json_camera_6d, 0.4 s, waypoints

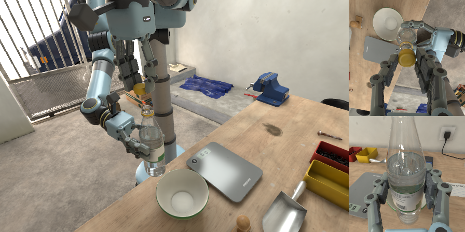R -50 75 453, 84 39 -38, -54 49 -68, 52. L -68 -63 363, 4 83 55, -86 -25 45, 30. Camera 520, -4 -83 -56
{"right": {"position": [-0.050, 0.075, 0.453], "rotation": [0.084, -0.778, -0.622, -0.541, 0.489, -0.684], "gripper": 0.052}, "left": {"position": [-0.068, -0.063, 0.363], "rotation": [-0.511, 0.493, -0.704, -0.859, -0.251, 0.446], "gripper": 0.030}}

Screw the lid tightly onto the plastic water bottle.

{"right": {"position": [-0.051, 0.074, 0.452], "rotation": [0.074, -0.781, -0.620, -0.542, 0.491, -0.683], "gripper": 0.048}, "left": {"position": [-0.066, -0.056, 0.368], "rotation": [-0.513, 0.493, -0.703, -0.858, -0.254, 0.447], "gripper": 0.018}}
